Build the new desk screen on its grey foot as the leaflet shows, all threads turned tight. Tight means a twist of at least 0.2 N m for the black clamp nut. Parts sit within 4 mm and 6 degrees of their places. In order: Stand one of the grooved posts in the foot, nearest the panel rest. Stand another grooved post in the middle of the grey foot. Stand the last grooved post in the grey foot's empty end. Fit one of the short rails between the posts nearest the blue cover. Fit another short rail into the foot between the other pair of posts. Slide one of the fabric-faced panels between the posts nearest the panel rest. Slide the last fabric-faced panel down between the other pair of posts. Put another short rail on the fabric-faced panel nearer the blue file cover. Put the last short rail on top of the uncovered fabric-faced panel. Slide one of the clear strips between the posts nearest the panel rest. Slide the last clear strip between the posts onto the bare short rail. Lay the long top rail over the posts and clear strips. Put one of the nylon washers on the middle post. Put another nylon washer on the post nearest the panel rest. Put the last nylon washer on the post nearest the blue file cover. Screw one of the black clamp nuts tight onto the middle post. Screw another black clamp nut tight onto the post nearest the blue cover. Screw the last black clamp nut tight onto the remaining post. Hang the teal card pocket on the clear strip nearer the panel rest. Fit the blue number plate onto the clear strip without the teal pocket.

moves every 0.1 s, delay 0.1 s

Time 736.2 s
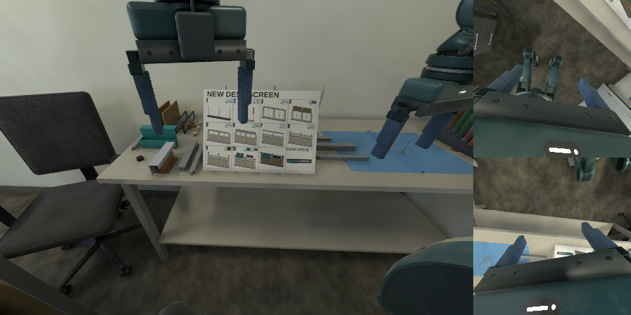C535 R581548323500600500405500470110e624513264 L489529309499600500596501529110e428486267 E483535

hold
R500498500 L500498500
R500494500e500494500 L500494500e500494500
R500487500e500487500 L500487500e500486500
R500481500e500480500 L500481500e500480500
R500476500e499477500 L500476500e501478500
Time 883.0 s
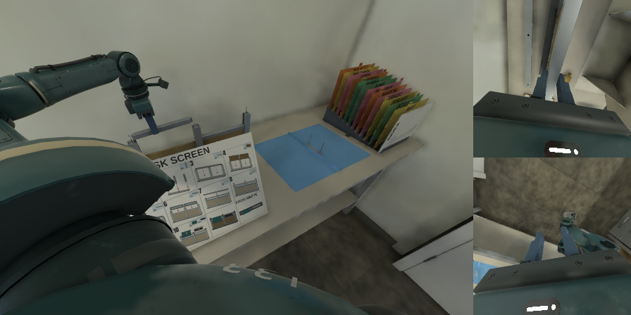C542 R612574217502600499459500409034e605541145 L429588381506600503545500411019e394535310 E541542

hold
L501501500
L501503500
L502504500
L502504501
L501505501
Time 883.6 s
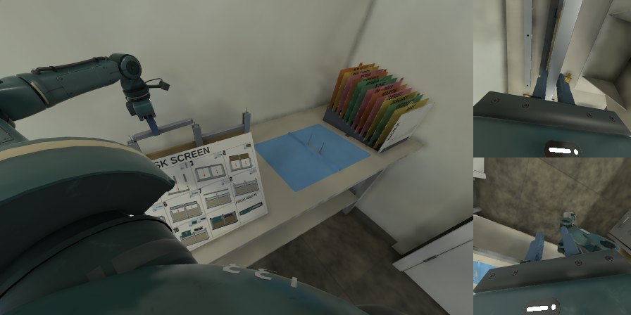C542 R612574217502600499459500409034e605541145 L429589381506600503545500411019e394535311 E541542

L500505500
L499505499
L498504498
L498504499499499500500
L498504499499499501500
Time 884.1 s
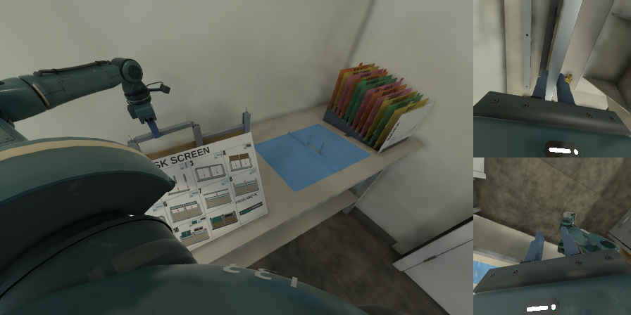C542 R612574217502600499459500409034e605541145 L429592381506600503545500411019e394535310 E541542

L499505500499500502500
L500505500499500502500
L500504500
hold
hold
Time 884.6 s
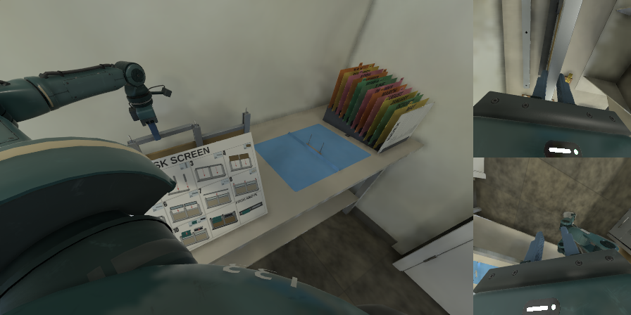C542 R612574217502600499459500409034e605541144 L428594381504600502546500411019e394535311 E541542

hold
L501506500499500502500
L501514500498500504500
L501524501
L501528500
L500524500
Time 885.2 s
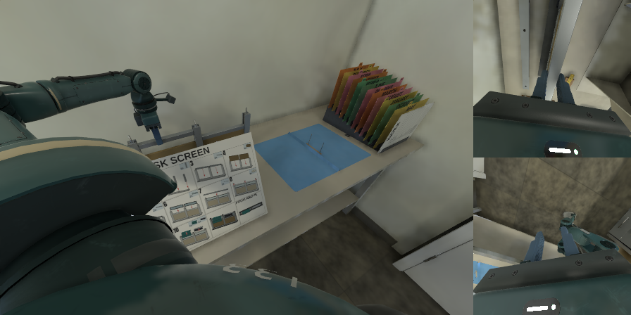C542 R612574217502600499459500409034e605541144 L429601381500600500546500411019e395535314 E541542

L500516500
L500511500
L501508500
L500505500
hold
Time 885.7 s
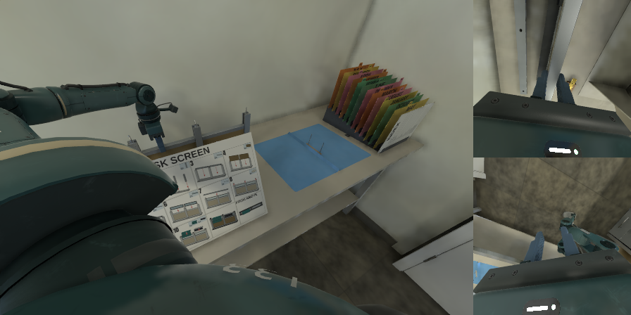C542 R612574217502600499459500409034e605541145 L429609381501600500546500411019e396536315 E541542

hold
hold
L500500500500500500515
hold
hold
hold
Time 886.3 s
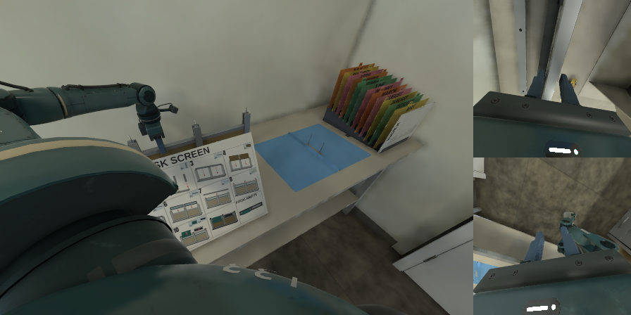C542 R612574217502600499459500409034e605541145 L429609381500600500546500411034e396536315 E541542

hold
hold
L500491500500500500495e498503498
L500481500
L499467500
L496457498500498500500
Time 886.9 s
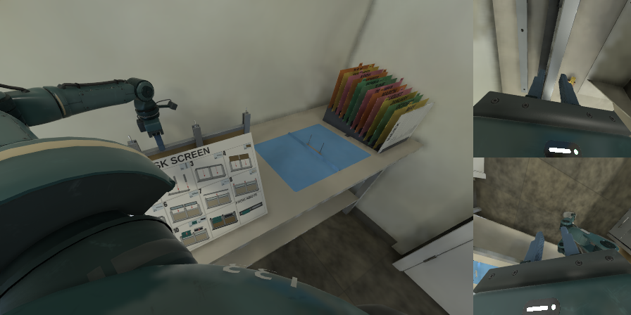C542 R612575217502600499459500409034e605541144 L429604381501600500546500411029e396537314 E541542

L485451495500492500500
L472452490500485500500
L459461485500478500500
L451471482500474500500
L446479481500471500500e488495471
